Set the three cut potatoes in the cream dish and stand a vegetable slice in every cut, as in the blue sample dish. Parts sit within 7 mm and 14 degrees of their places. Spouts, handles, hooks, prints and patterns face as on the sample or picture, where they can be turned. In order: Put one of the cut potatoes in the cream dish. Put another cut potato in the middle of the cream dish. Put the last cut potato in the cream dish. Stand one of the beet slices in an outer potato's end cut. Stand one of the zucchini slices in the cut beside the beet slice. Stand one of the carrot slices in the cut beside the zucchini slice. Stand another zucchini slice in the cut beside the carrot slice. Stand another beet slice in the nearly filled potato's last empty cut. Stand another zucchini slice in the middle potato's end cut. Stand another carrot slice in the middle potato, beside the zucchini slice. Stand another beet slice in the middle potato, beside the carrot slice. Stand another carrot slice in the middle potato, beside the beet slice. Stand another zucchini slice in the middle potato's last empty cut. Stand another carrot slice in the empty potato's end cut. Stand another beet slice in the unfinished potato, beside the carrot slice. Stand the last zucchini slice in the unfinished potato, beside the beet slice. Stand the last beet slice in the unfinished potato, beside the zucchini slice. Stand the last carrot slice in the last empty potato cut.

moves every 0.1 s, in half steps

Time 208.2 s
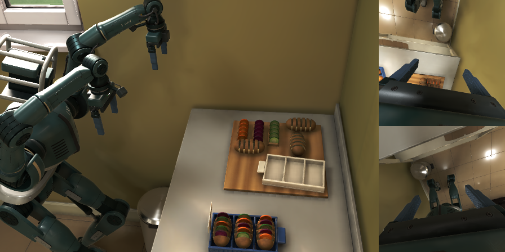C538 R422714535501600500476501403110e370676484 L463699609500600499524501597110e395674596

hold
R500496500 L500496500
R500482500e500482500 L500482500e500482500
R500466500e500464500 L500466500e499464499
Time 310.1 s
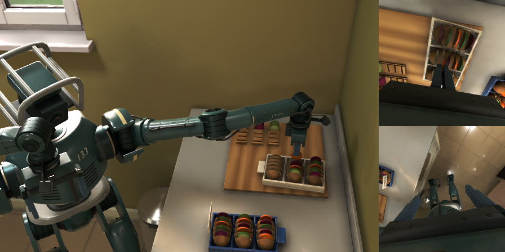C538 R413691425501600500414501450110e340653427 L582758532500600500476500403004e511699507

hold
L500508503
L500516503
L500524503
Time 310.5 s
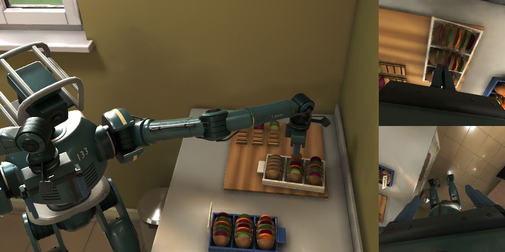C538 R413691425501600500414501450110e340653427 L582760533500600500476500403004e511700507

L500528500
L500528500
L500522500
hold
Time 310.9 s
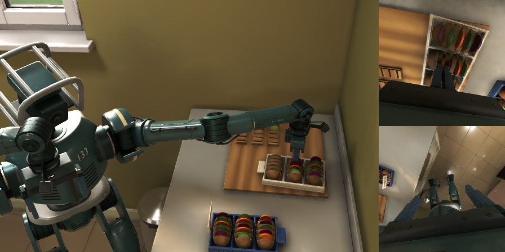C538 R413691425501600500414501450110e340653427 L582765533500600500476500403004e512702507

hold
L500500500
hold
L500500500500500500510
L500500500500500500508
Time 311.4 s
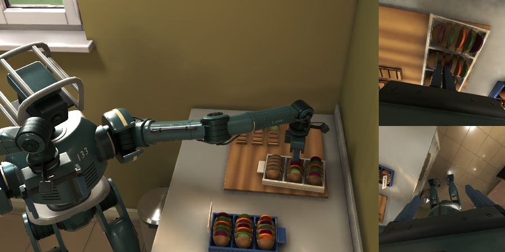C538 R413691425501600500414501450110e340653427 L582766533500600500476500403006e512703507

hold
hold
hold
hold
L500498500
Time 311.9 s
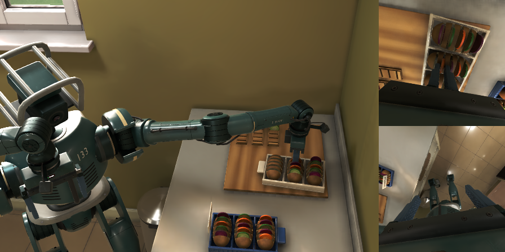C538 R413691425501600500414501450110e340653427 L582766533500600500476500403012e512703507

L500488500
L498478504
L495470521
L493468545
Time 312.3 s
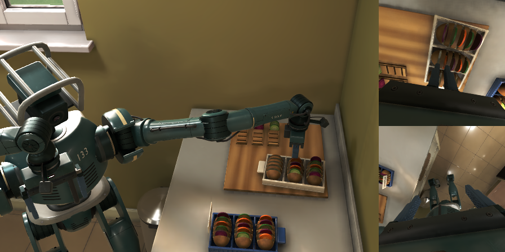C538 R413691425501600500414501450110e340653427 L581761535500600500476500403012e511700508

L488480572499498499500
L485496590500496497500
L482506598500496497500
L482508598499496496500
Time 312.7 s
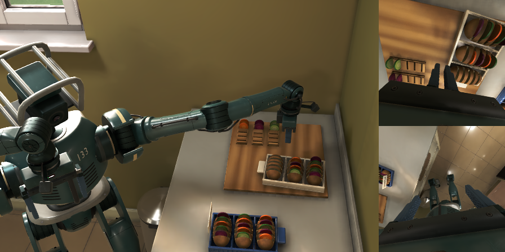C538 R413691425501600500414501450110e340653427 L578760556502600499478500402012e512698516

L482508598499496496500
L482508598500496497500
L484510597502496496500
L485512596500496494500
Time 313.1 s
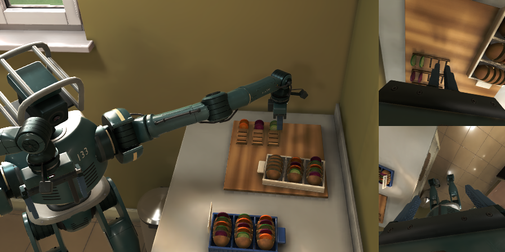C538 R413691425501600500414501450110e340653427 L575761575505600499481500402012e513699529

L485522590
L486534576500498497500
L493540545
L498540518
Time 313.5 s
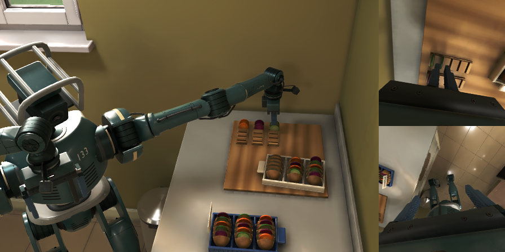C538 R413691425501600500414501450110e340653427 L572769591508600499482500402012e513704542

L501534504
L499526501
L499514499
hold
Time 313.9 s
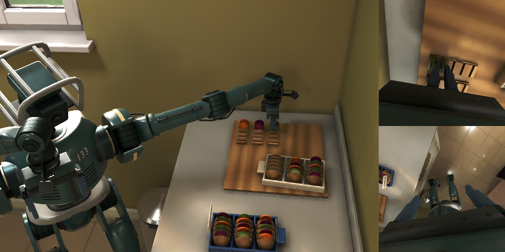C538 R413691425501600500414501450110e340653427 L572774592508600499483500402012e513706543

hold
hold
L500500500500500500497
hold
L501500499500500500497
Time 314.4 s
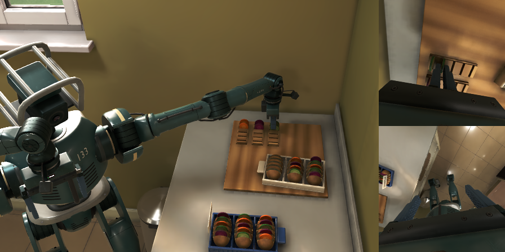C538 R413691425501600500414501450110e340653427 L572774592508600499483500402008e513706543

hold
L500500500500500500497
hold
hold
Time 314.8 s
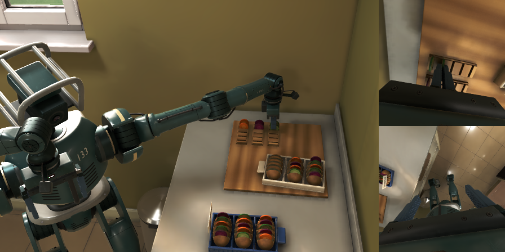C538 R413691425501600500414501450110e340653427 L572774591508600499483500402004e513706542

hold
hold
L500500500500500500505
L500498500
L500490500
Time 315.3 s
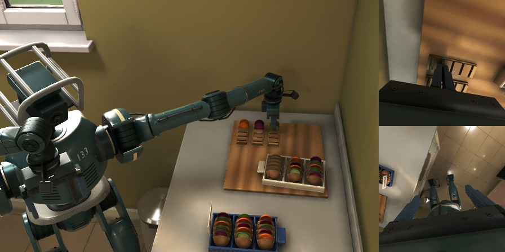C538 R413691425501600500414501450110e340653427 L572774591508600499483500402004e513706543

L500478500
L500462497
L502448490
L508438465500502503500
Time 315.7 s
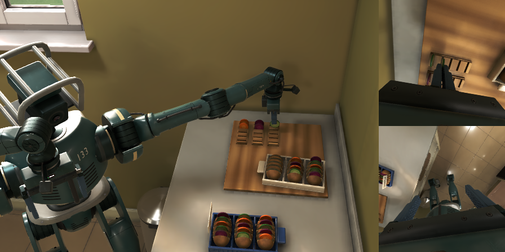C538 R413691425501600500414501450110e340653427 L572766591508600499483500402004e513703541

L514438438501502504500
L517454416501504504500
L519474403501504504500
L521488399501504504500
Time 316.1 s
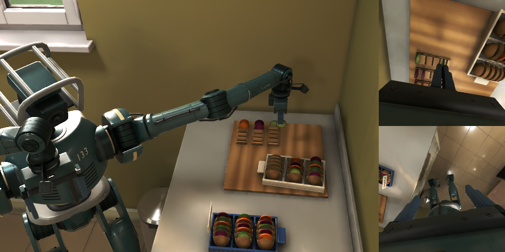C538 R413691425501600500414501450110e340653427 L576756573505600500480501402004e513697529

L522494397498504504500
L521494396498504504500
L521494399501504504500
L519498403
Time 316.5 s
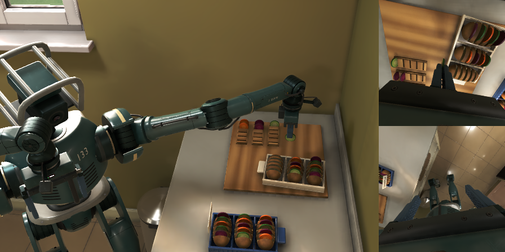C538 R413691425501600500414501450110e340653427 L580754550501600500477501403004e512697516

L519504414500502503500
L512514442
L507524475
L502518493
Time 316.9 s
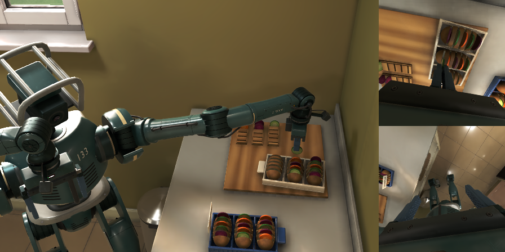C538 R413691425501600500414501450110e340653427 L583757537500600501476500403004e512700511

hold
L500500500
hold
L500502500
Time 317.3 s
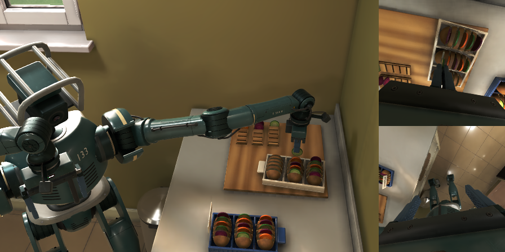C538 R413691425501600500414501450110e340653427 L583758537500600500476500403004e512701511

L500508500
L500516500
L501526501
L501530501
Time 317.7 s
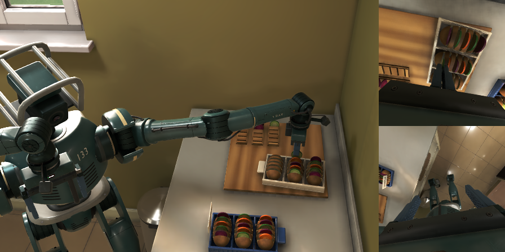C538 R413691425501600500414501450110e340653427 L583762537500600500476500403004e512702511

L500526500
L500520500
L500510500
hold
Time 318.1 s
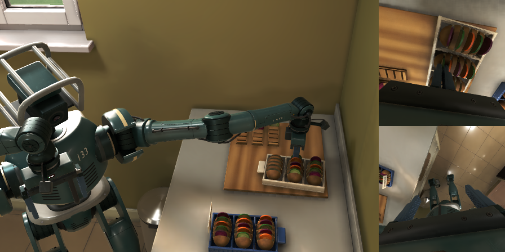C538 R413691425501600500414501450110e340653427 L583766537500600500476500403004e513704510

hold
L499500499
hold
hold
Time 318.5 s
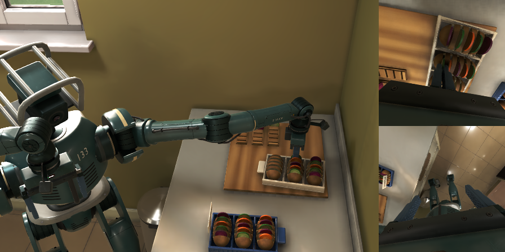C538 R413691425501600500414501450110e340653427 L583766537500600500476500403004e513704510

L500500500500500500510
L500500500500500500508
hold
hold
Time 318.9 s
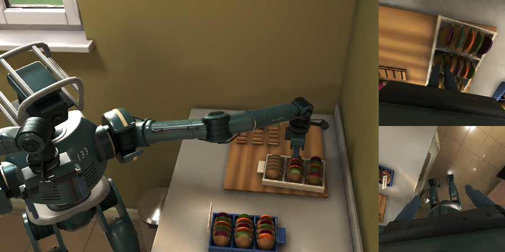C538 R413691425501600500414501450110e340653427 L583766537500600500476500403012e513704510

hold
hold
L500498500
L500488500
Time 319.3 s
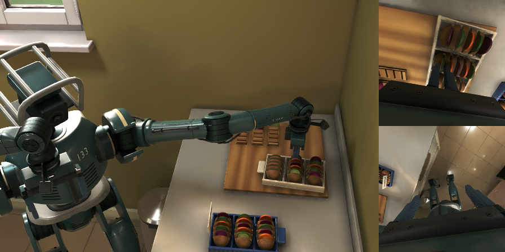C538 R413691425501600500414501450110e340653427 L583765537500600500476500403012e513704510

L500478503
L489468518
L473466539
L457480559
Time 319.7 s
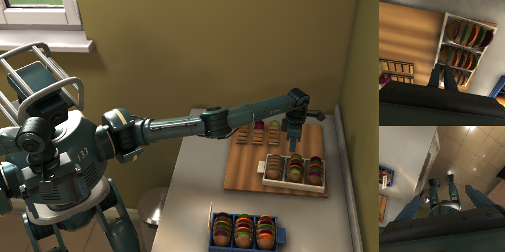C538 R413691425501600500414501450110e340653427 L579759543500600500476500403012e512700510

L446496577500498500500
L443504583500496500500
L442506584
L442506584501498501500
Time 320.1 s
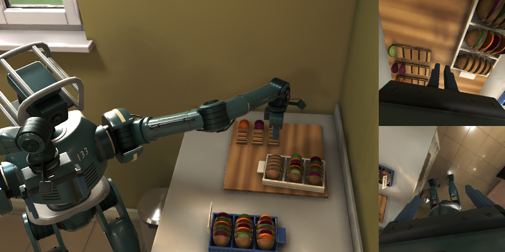C538 R413691425501600500414501450110e340653427 L566760561501600500478500402012e510694511

L442506584501496501500
L442506584
L443506583500498500500
L442508581500496500500
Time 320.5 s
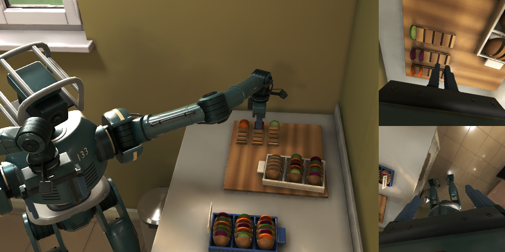C538 R413691425501600500414501450110e340653427 L554761580501600500480500402012e511692519

L442510581
L446520577501498501500
L455532566
L473540541
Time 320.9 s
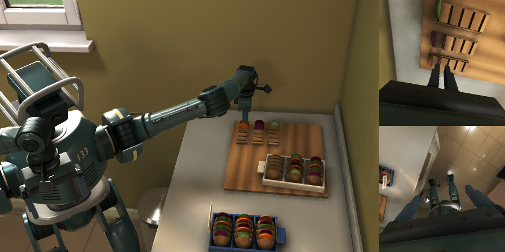C538 R413691425501600500414501450110e340653427 L543767596500600500482500402012e511693529

L488542517
L496534504
L500526500
hold
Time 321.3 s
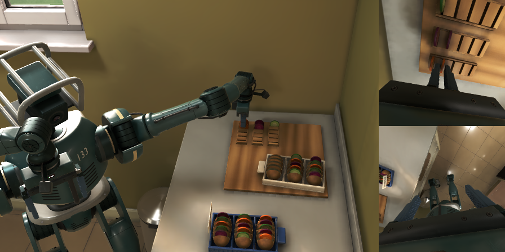C538 R413691425501600500414501450110e340653427 L542774597500600500482500402012e512696532

L501504499
hold
hold
L500500500500498500497
hold
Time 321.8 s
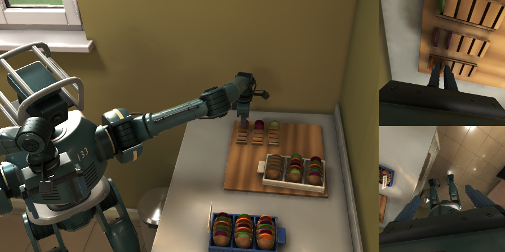C538 R413691425501600500414501450110e340653427 L542774597500600500482500402008e512696532

L500500500500500500497
L500500500500502500497
hold
hold
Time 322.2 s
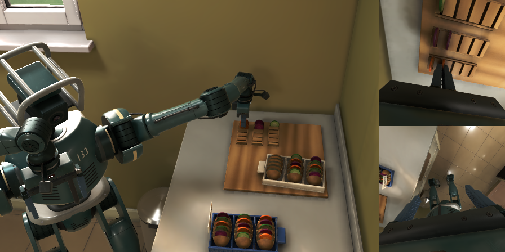C538 R413691425501600500414501450110e340653427 L542774597500600500482500402004e512696532

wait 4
L500498500
L500490500
L500480500
L500464497
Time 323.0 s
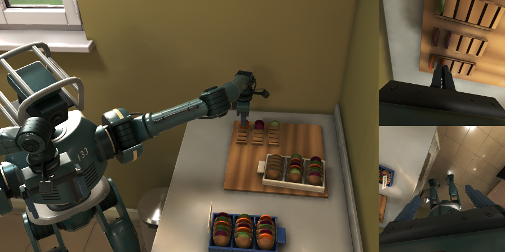C538 R413691425501600500414501450110e340653427 L542772597500600500482500402004e512695531

L502450490
L510440466
L518438443
L521454423500502500500
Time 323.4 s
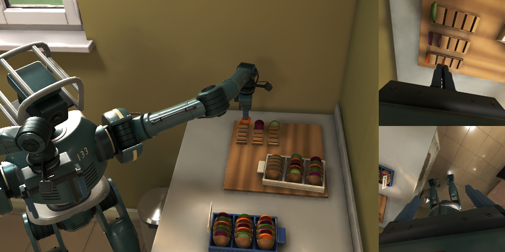C538 R413691425501600500414500450110e340653427 L544761592501600500482501402004e510690524

L524476409499504501500
L526490405499504501500
L528494403500504500500
L529496402
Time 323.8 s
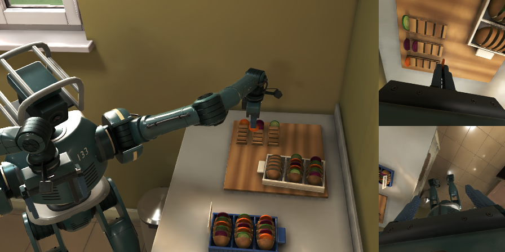C538 R413691425501600500414500450110e340653427 L550755569500600501479501402004e507687508

L526496402500502500500
L526496402499504501500
L528496403497504500500
L529496405499504499500
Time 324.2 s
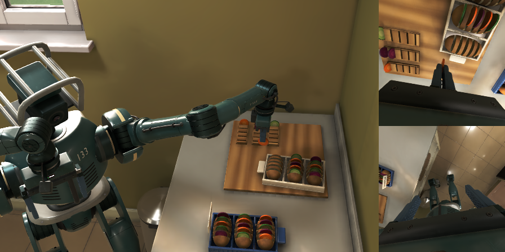C538 R413691425501600500414501450110e340653427 L555754547500600500476500403004e502688495

L528496403500504500500
L526500408
L523506422500502500500
L515518448
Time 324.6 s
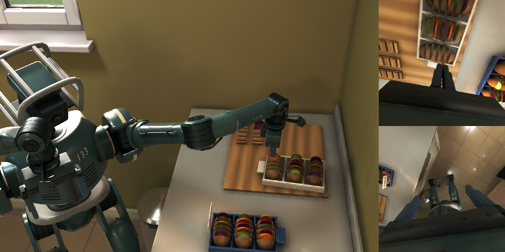C538 R413691425501600500414501450110e340653427 L561755527500600501474501403004e498690486

L506524478
L502516493
hold
L500500500
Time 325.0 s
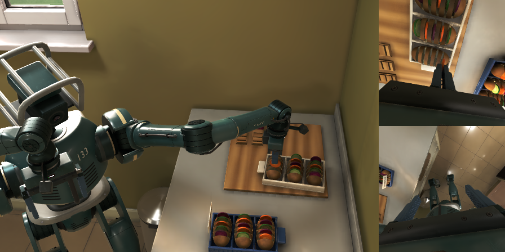C538 R414691425501600500414501450110e340653427 L561758524500600500474500403004e498692484

hold
L501502501
L497508503
L494516505
L496524504
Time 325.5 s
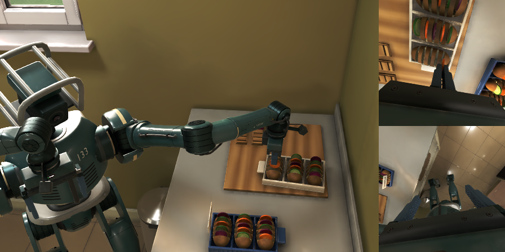C538 R413691425501600500414501450110e340653427 L561760524500600500474500403004e498693484

L499530501
L500528500
L500522500
L500512500
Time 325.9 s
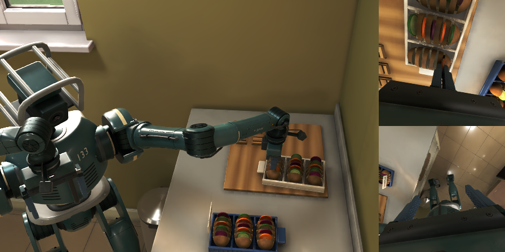C538 R413691425501600500414501450110e340653427 L561766524500600500474500403004e499695484

hold
hold
L500500500500500500510
L500500500500500500508
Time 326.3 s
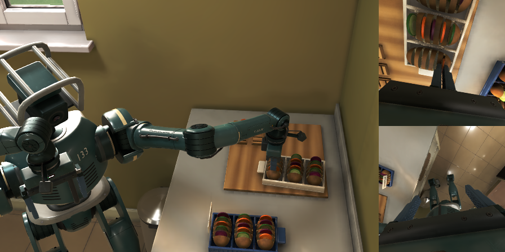C538 R413691425501600500414501450110e340653427 L561766524500600500474500403005e499695484

hold
hold
hold
hold
L500498500
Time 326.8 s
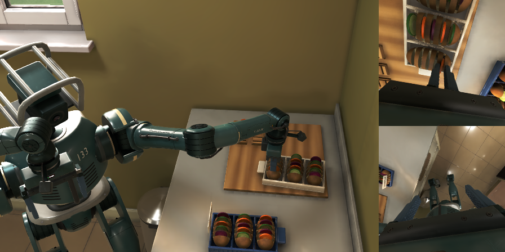C538 R413691425501600500414501450110e340653427 L561766524500600500474500403012e499695484

L500488500
L500478503
L499470520
L497468544
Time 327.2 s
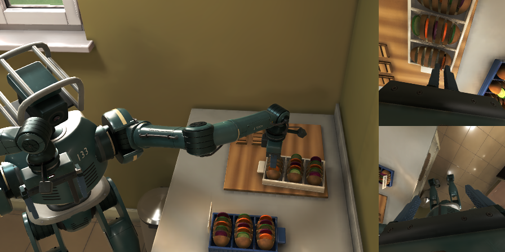C538 R413691425501600500414501450110e340653427 L561763525500600500474500403012e499693485

L495478571500498500500
L494494590500496500500
L495504597500496500500
L494506599500496500500
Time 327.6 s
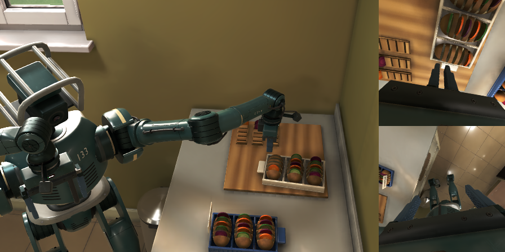C538 R413691425501600500414501450110e340653427 L560759545500600500476500403012e504692496

L494506599500496500500
L494506599500496500500
L494508599500496500500
L495506597500496500500
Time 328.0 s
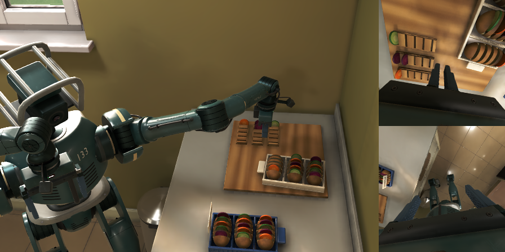C538 R413691425501600500414501450110e340653427 L559761567500600500479500402012e510693511

L495506597501496499500
L494510596501496499500
L494522590
L496534578500498500500
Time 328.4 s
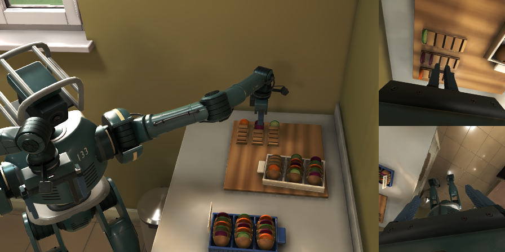C538 R413691425501600500414501450110e340653427 L558764588500600500482500402012e513697529

L497540547
L499540517
L501532504
L500524500
